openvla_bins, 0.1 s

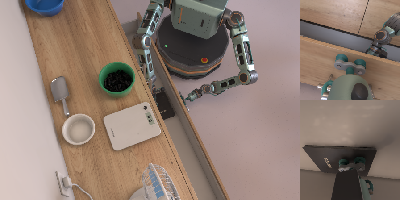R 32 18 2069, 19 50 85, -54 -66 51, 40. L 218 11 1942, -89 45 -9, -44 -81 38, 0. Camera 2018, 1 -42 -91

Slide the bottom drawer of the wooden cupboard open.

128 122 114 128 128 128 255 128 128 128 128 128 128 0
